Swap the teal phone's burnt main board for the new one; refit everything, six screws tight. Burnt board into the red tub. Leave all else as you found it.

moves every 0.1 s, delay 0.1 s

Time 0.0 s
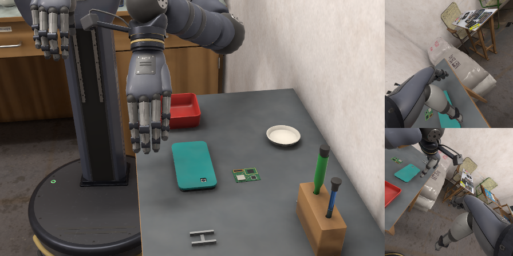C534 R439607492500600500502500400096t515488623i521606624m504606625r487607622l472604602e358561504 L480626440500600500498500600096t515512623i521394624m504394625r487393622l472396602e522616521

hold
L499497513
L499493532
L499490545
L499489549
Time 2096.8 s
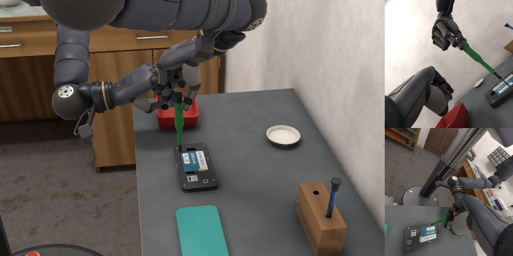C534 R497616445500600504410498544001t515537624i516561625m507545563r490543556l478542551e474542381 L497632474585549519449586506000t521456581i517452624m506456574r490460566l477462560e433598540

hold
R500501499
hold
R500501501
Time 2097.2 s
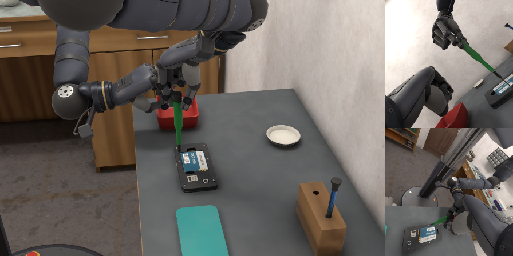C534 R497616445499600505410497544001t515537624i516561625m507545563r490543556l478542551e474542380 L497632474585549519449586506000t521456581i517452624m506456574r490460566l477462560e433597540

hold
hold
hold
R499499499
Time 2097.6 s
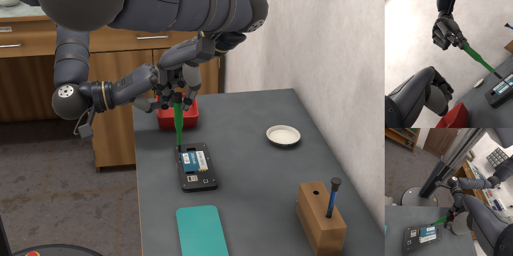C534 R497617445499600505410497544001t515537624i516561625m507545563r490543556l478542551e474542381 L497632474585549519449586506000t521456581i517452624m506456574r490460566l477462560e433597540

hold
R499500499
R499501500
hold
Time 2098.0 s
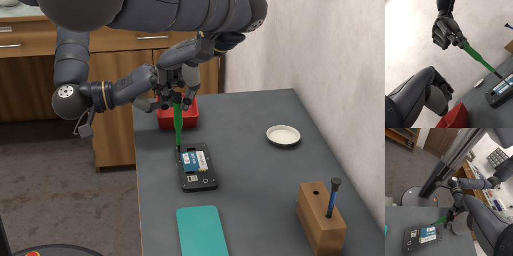C534 R497617445499600505410497544001t515537624i516561625m507545563r490543556l478542551e474542380 L497632474585549519449586506000t521456581i517452624m506456574r490460566l477462560e433597540

hold
hold
hold
R500500500
hold
hold
R500500500
hold
hold
R500500500
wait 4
Rt504518493i503482493
hold
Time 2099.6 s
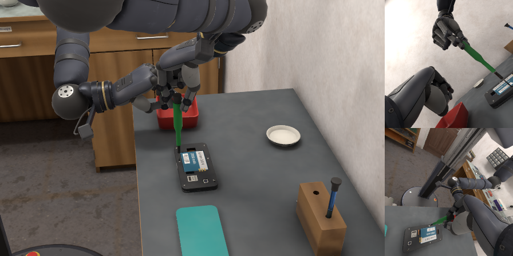C534 R497617445499600505410497544001t515537624i516561625m507545563r490543556l478542551e473542380 L497632474585549519449586506000t521456581i517452624m506456574r490460566l477462560e433597540

hold
R500501500
hold
R500501500
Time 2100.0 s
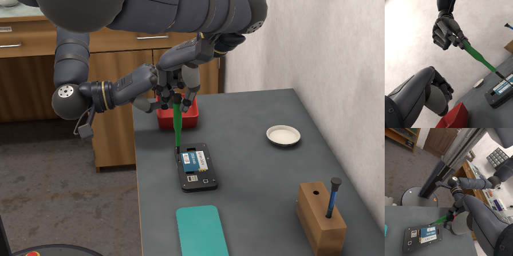C534 R497617445499600505410497544001t516537624i516561625m507545563r490543556l478542551e473542380 L497632474585549519449586506000t521456581i517452624m506456574r490460566l477462560e433597540

hold
hold
R500500500
R500499500
R501499501
hold
R501499501
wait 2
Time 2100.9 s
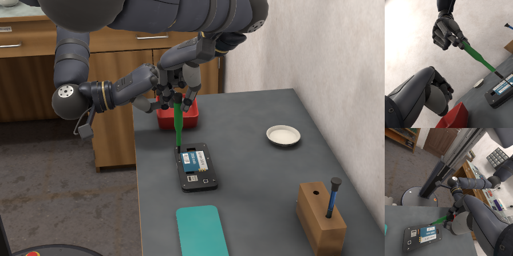C534 R497617445499600505410497544001t517537624i516561625m507545563r490543556l478542551e474542381 L497632474585549519449586506000t521456581i517452624m506456574r490460566l477462560e433597540

hold
hold
R500500501
hold
Rt501518493
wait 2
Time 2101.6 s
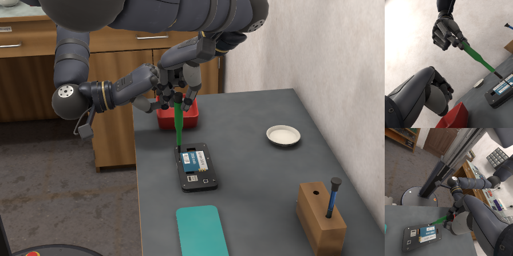C534 R497617445499600505410497544001t517537624i516561625m507545563r490543556l478542551e474542381 L497632474585549519449586506000t521456581i517452624m506456574r490460566l477462560e433597540

R500502500
R500503500
hold
hold
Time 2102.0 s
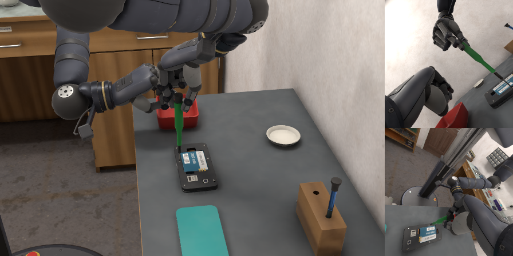C534 R497617445499600505410497544001t516537624i516561625m507545563r490543556l478542551e474543381 L497632474585549519449586506000t521456581i517452624m506456574r490460566l477462560e433597540

R500500499
R500498499
hold
hold
hold
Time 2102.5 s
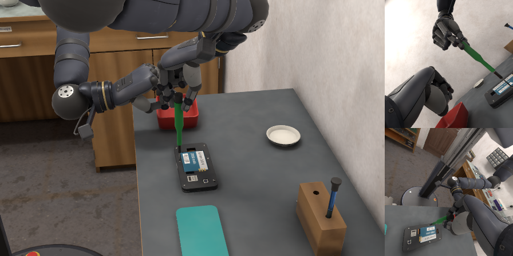C534 R497617445499600505410497544001t516537624i516561625m507545563r490543556l478542551e474542381 L497632474585549519449586506000t521456581i517452624m506456574r490460566l477462560e433597540

R499500500
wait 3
R500501500
R500502500
R500502500
hold
hold
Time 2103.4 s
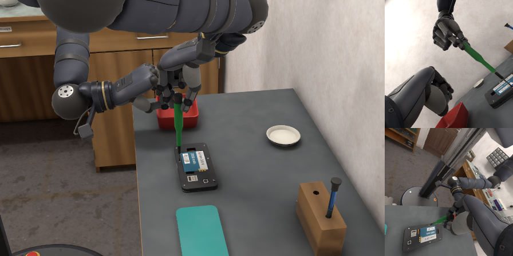C534 R497617445499600505410497544001t516537624i516561625m507545563r490543556l478542551e474543381 L497632474585549519449586506000t521456581i517452624m506456574r490460566l477462560e433597540

R500500500
R500498500
hold
hold
hold
